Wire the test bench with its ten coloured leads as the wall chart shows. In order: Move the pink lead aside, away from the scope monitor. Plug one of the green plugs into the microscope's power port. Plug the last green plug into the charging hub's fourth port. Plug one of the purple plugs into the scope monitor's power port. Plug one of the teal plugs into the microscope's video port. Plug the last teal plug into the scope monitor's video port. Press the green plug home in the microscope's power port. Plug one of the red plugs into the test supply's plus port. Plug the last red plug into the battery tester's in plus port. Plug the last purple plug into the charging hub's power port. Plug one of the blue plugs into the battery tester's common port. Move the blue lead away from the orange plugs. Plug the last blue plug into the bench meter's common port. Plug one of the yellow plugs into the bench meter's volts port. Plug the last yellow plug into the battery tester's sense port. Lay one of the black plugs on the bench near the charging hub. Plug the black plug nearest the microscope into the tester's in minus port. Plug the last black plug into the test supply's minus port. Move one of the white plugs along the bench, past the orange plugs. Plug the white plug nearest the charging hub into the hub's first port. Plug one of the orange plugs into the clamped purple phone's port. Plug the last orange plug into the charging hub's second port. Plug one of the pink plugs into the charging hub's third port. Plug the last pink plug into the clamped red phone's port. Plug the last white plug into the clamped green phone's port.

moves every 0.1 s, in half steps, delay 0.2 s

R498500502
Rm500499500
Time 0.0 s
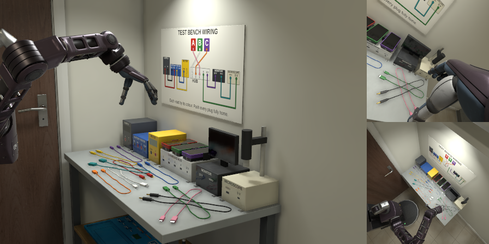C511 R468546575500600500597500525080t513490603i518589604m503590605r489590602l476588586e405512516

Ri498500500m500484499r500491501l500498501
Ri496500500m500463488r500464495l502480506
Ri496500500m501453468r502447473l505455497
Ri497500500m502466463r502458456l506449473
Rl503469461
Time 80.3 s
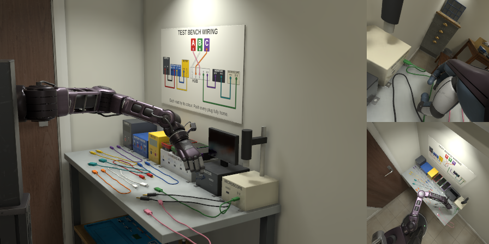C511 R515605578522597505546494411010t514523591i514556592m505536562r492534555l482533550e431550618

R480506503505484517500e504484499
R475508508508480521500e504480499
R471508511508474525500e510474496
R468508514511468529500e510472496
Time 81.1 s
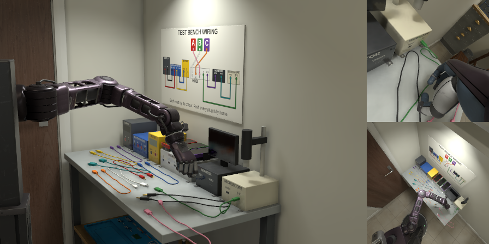C511 R504609583489598516570519431010t514523591i514556592m505536562r492534555l482533550e433542617

R460498527523442514500
R460496529524440510500
R464492528523440504500e517460483
R470490527524440498500e519460481
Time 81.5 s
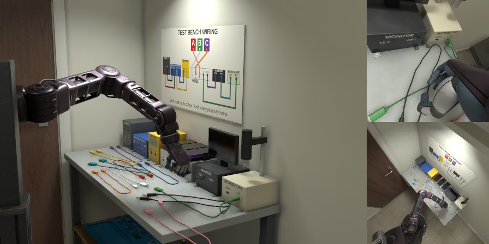C511 R495609589468592522587538467010t514523591i514556592m505536562r492534555l482533550e435533615

R472490525525440492500e521462478
R475488522522444486500e520466476
R479486522521448480500e518466477
R483486519518452477500e518472477
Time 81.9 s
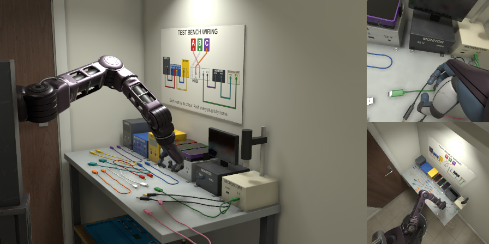C511 R489607594461590522592537512010t514523591i514556592m505536562r492534555l482533550e438525612

R486488514516458475500e517474479
R490488512512464476500e515478479
R493488509510470476500e513482482
R495490507509474478500e513486484
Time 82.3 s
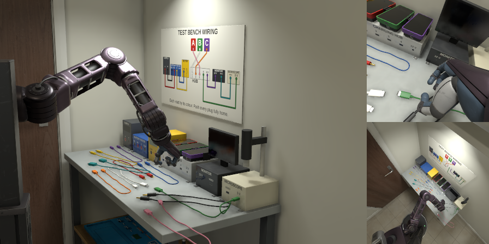C511 R486605598468592522588521542010t514523591i514556592m505536562r492534555l482533550e441518608

R497492507507480481500e512488486
R497494505504486485500e507492491
R496496503503492491500
R498496500501496496500
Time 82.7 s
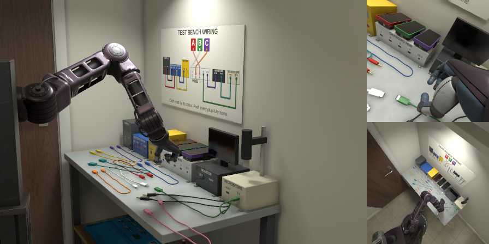C511 R486603600480595523580503560010t514523591i514556592m505536562r492534555l482533550e443514605

R498498500
hold
hold
hold
R498534498t500497500i500502500
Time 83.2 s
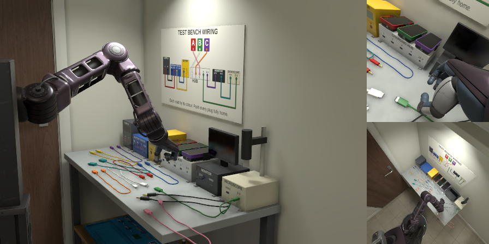C511 R486603600482596523579500562010t514523591i514556592m505536562r492534555l482533550e444514604

R498570498500498500500e539544489
R500588500e548556484
R500580500e542552483
R498550498
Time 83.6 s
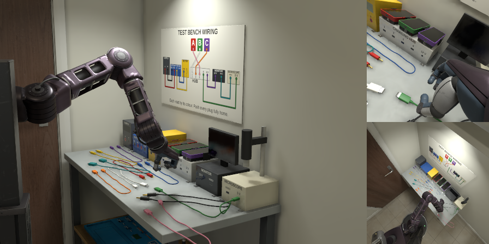C511 R486610600481596523578500562013t514521590i514557592m505536562r492534555l482533550e447518603

hold
hold
hold
hold
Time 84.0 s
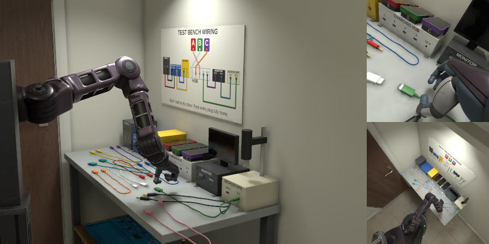C511 R486621600481596523578500563014t514520591i514558592m505536562r492534555l482533550e453525601

hold
hold
R496500503
hold
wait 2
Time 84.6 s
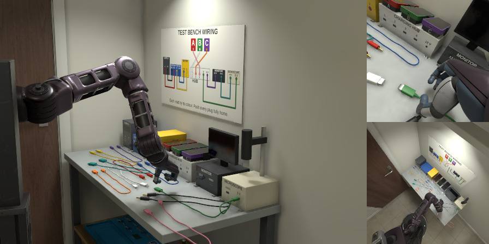C511 R486621600481596523578500563014t514520591i514558592m505536562r492534555l482533550e453525601

R488518512
R478536524
R479542522500500498500
R488538512
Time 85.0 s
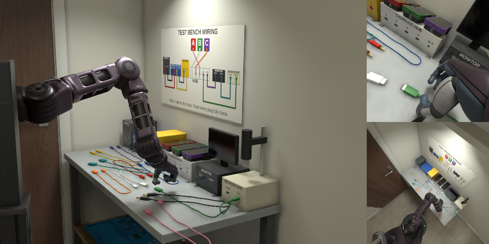C511 R484623602481596523578500563014t514520591i514558592m505536562r492534555l482533550e453526601

R494530503
R498522500
R498510498
hold
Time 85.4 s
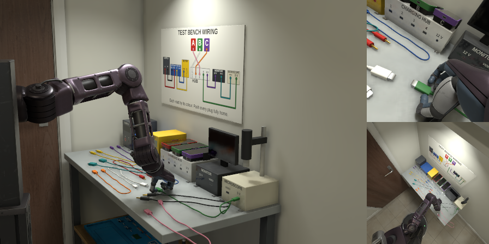C511 R483630605482596523578500563014t514520591i514558592m505536562r492534555l482533550e454531602

R498504500t500504501i500495501
hold
hold
Rt500503500i501495500
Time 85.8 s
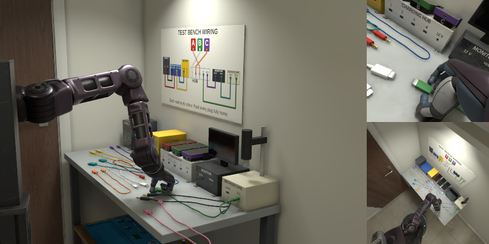C511 R482631604482596523578500563012t515521590i514556591m505536562r492534555l482533550e454532601

Rt500503500i501495500
Rt499499500i500495500
Rt499502500i500498499
Rt500510496i501491495m500500498r500500498l500501498
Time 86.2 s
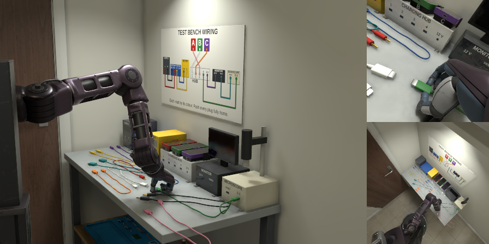C511 R482631604482596523578500563006t515524590i515550591m505536562r492534555l482533550e454532601

Rt501518492i503486490m500500497l501500498
R498504500502498500500t502519491i504484489r500500497l501500498
Rt502519491i504482489m500500497l501500498
R498502500500500500500r500500498l500500498
Rm500500497r500500498l500500498
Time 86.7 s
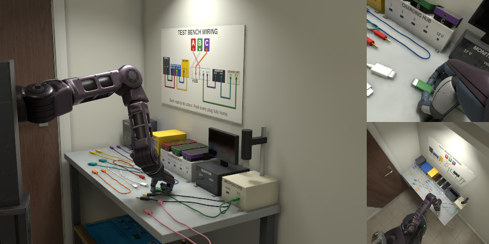C511 R482632604482596523578500563004t515526589i515549590m506536560r492534554l482533548e455532601

Rt502519490i504482488r500500498l500500498
hold
R500500500m500500497r500500498l500500498
R502484498e501488496
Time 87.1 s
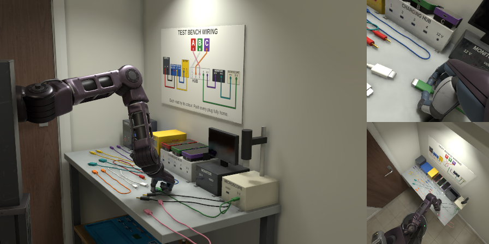C511 R482631604482596523578499563004t515526590i515549591m506536556r492534550l482533545e455532601

R503464493
R504438489t501515492i503485491m500501499r499501498l500501499
R508418487t500510495i502490494m500501499
R510404486500504500500
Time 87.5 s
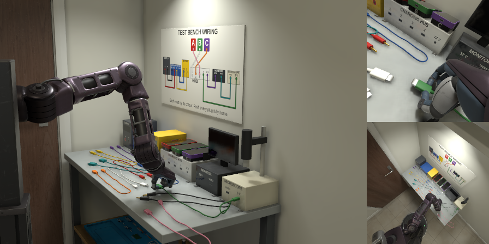C511 R483627604482596523578500563004t515526590i515549591m506536554r492534549l482533544e454529601

R510398488500508500500t501512494i502487492m500501499r500501499l500501499
R504424499500520500500t502514493i503486491
R500456512502532502500t502516491i503484489r500501499l500501500e463460508
R495482521502540502500t502518490i502482488r500501500e464472512
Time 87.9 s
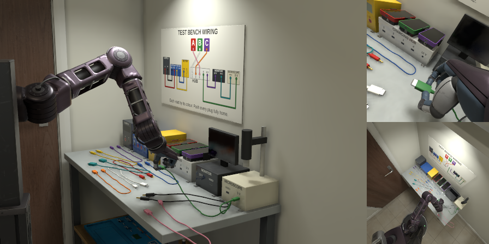C511 R485608601483596524580499560005t515526590i517549592m506538552r491535547l482535543e446518604

R494496523500540500500t502514493i502486491e462484517
R492502524500540500500t501509496i502491495r500501499
R492502526500540500500t501508496r500501499
R492500524500538500500
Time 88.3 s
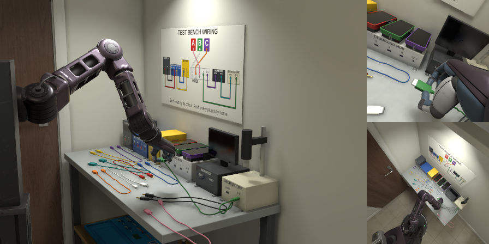C511 R485604605489595528593500536005t515526590i516549591m506538552r492536547l482535543e438511607

R490500524500538500500
R490500526500540500500
R492502526500540500500
R492502526500538500500t502509496i501490495
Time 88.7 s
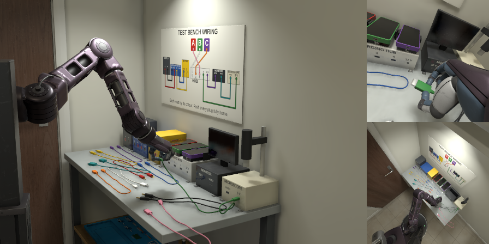C511 R484605611497595530600500508005t515526590i516549592m506538552r492537546l482535543e429510611

R494500523500538500500
R492500524500540500500i501491495
R492500524500540500500i501490495
R492500526500540498500
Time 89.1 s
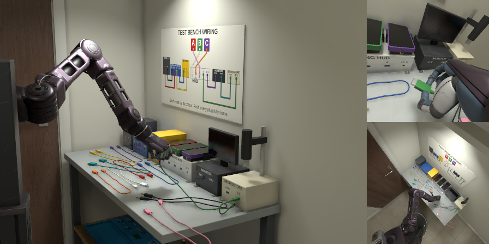C511 R483605616506595530598500480005t515526590i516549592m506538552r492537546l482535543e419512615

R492502526500538498500t501512495i502488493
R492502526500538500500t501511495i502489494
R492500524502540500500t501512495i502489493
R494500525502540500500t501514494i502487492
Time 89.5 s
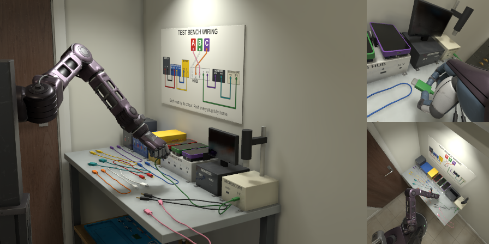C511 R482606621515595527588500453005t516526590i516549592m506538552r492537546l482535543e409515619

R494502525500540500500t501516492i503485490
R494502523500538500500t502517491i503483489e484538513
R494504525500538500500t503519489i503482487
R501526528500536500500i503482487
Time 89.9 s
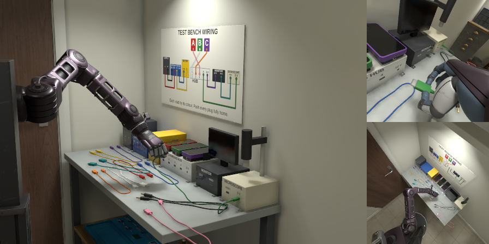C511 R481606626521595523574500433005t515526590i517549592m506538552r492537546l482535543e404520621

R511552531500532500500
R522574525500520500500
R527578518
R517550507
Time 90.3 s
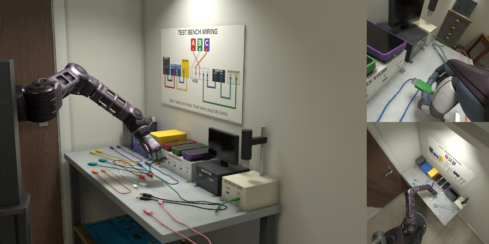C511 R482614633527595516552500415004t516526590i516549591m506538552r492537546l482535543e405532624

hold
Rt502517491i504484489
Rt501512494i502488493
R500500498t501508496i502492495l500500499
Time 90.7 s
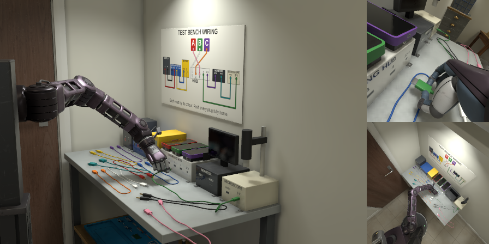C511 R485623635527595516551500414004t516526590i515549591m506538552r492537546l482535543e410543624

R511502504498500502500
R527504514495500507500
R534506519491498510500l500500501
R531506517493498507500
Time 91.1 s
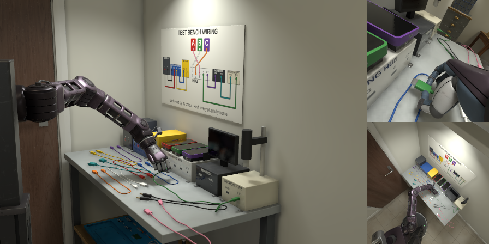C511 R486623635526595516551500414005t516526590i516549591m506538552r492537546l481535542e411543624

R524502512r500500501
R518498509498500500500
R513496506500500500500
R509498505
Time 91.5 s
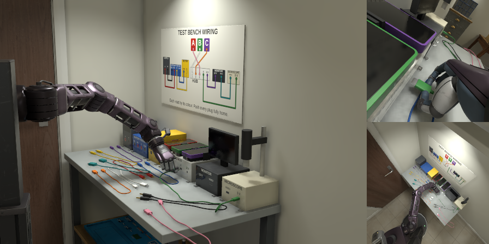C511 R492624639522597511552498415005t516526590i516549591m506538552r492537546l481535543e420548622

R507498503
Rt501509496i501490495
Rt502511495i502488493
Rt502513494i502486492
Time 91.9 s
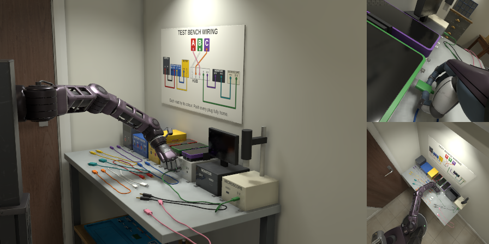C511 R495624640521597511552498414005t515526590i516549591m506538552r492537547l481535543e423550621

Rt502515493i503485491
Rt503520489i504481487m500500501
Rt504523486i505479484
Rt504524485i505478483
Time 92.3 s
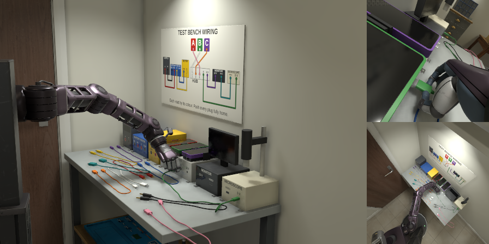C511 R495624640522597511552498414005t515526590i516549591m506538552r492537547l481535543e423550621

R502500500500504500500
R504500501500508500500
R509500503500512500500
R509498505500510500500e521526490
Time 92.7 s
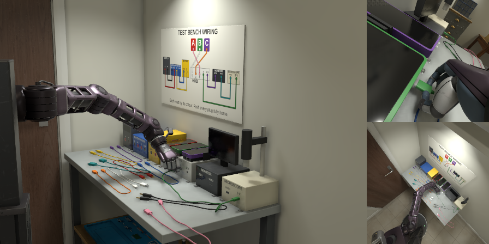C511 R495624640522597511551498414004t515527590i515549591m506538553r492537547l481535543e424550621

R507498503500506500500
hold
hold
R507500503500506500500
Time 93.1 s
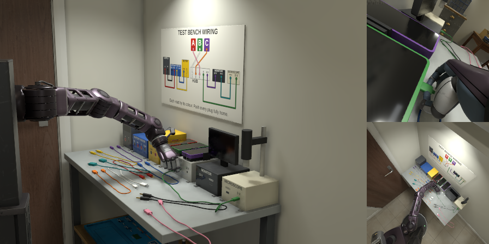C511 R495624641522597509545498411004t512527590i515549591m506538553r492537547l481535543e426554619

R509500505500510500500
R511498502500508500500
R510498500500504498500
R507500503500504500500
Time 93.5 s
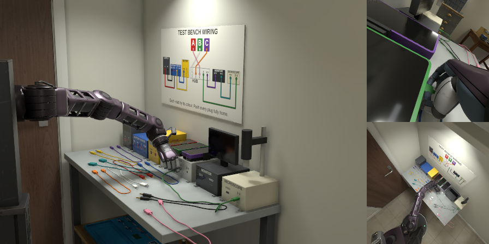C511 R496624641522597508541498409003t511528590i515549591m506538553r492537547l481535543e428555618

R505498505
R507498503502502500500
R508498501502502498500
R507498503
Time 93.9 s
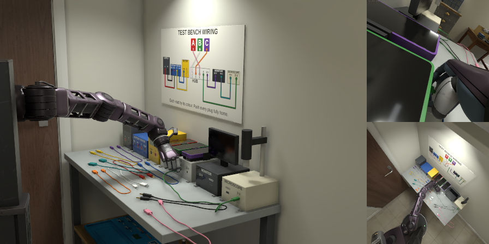C511 R496624641522597507539498408003t510528589i515549591m506538553r492537547l481535543e430557617

R505498505
R507498503
R509500503
hold
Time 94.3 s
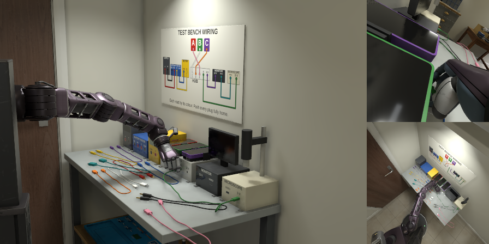C511 R496624641523597508538499407003t510528589i515549591m506538553r492537547l481535543e431557617

R505498505
R505498503
R506498501
R504498501
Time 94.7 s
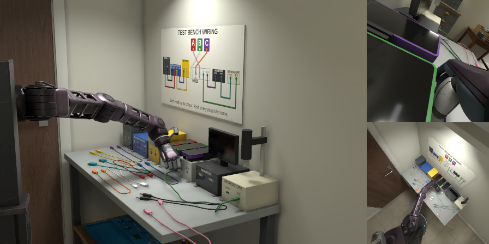C511 R497624641523597508538499407003t510528589i515549591m506538553r492537547l481535543e431557617

R505498503
R507498503
R508498501
hold
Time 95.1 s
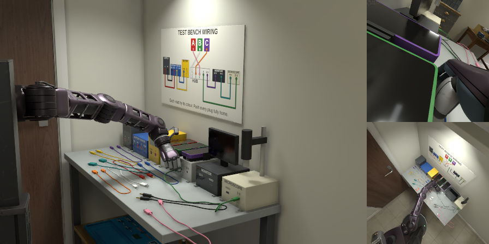C511 R497624642523597508538498407003t510528589i515549591m506538553r492537547l481535543e432558616

R507500503
hold
hold
R504500501500488500500
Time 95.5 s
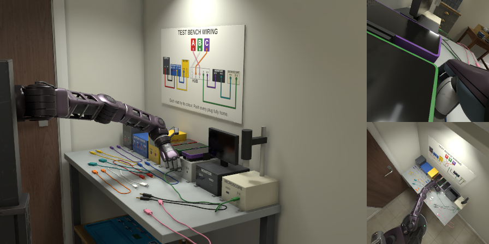C511 R497624642523597508538498407003t510528589i515549591m506538553r492537547l481535543e433558616

R502500500500480500500t507518490i504482489
R500498498500484500500t502506497i501493497
Rt499499500i500501500
Rt499497500i500502500
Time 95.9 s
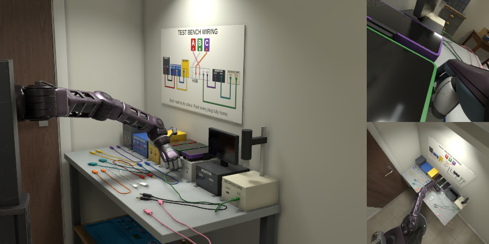C511 R497624642522597509544499410003t511528589i515549591m506538553r492537547l481535543e429556618

Rt499495500i500504499
Rt502493501i499507500m500499504r500498502l501498502
Rt504494501i499506500m500498506r500499503l500499502
Rt504499500m500499506r500499504l500499503
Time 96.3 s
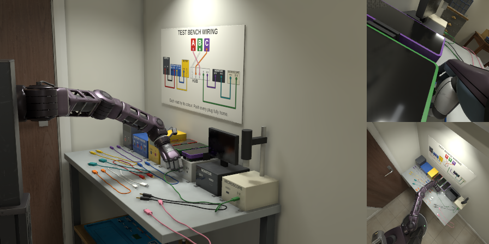C511 R498624642522597510546499411009t510523590i515553591m506538553r492537547l481535543e428555619

R498496498t502501500i500501500m500500505
R495486497t501502500i500499500r500498504
R493474493i500499500m500500502l501499503
R484464490r500499503
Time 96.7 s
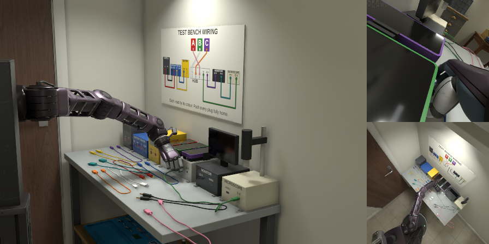C511 R498624642522597510546498411014t513521590i514558591m506537561r492535551l481534546e428555619

R475458486500498500500
R462450478500494500500l500500502
R452444470500492500500r500500501
R448442466500494498500
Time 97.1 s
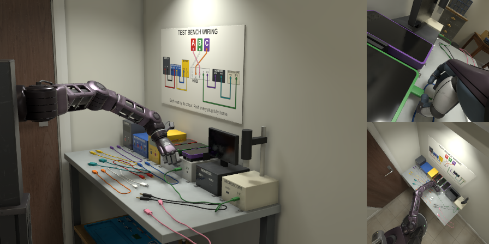C511 R494617640522597511547499412013t514521590i514557591m506537562r492534555l482533549e422547621

R452448468500494498500
R470466479m500500501
hold
hold
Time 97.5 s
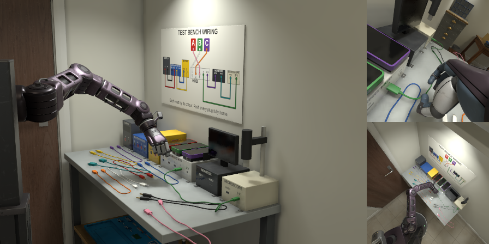C511 R485607634522597512551499414012t514522590i514557591m506537562r492533556l482533550e408532623

hold
hold
R495498497
hold
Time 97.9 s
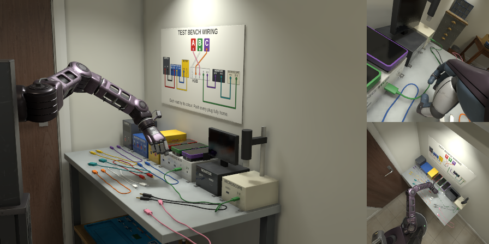C511 R484605633522597512552499414012t514522590i514557591m506537563r492533556l482533550e407531623

Rt500498504i499504505
Rt501490511i498513512
Rt500478513i498524512
Rt500474509i500523507
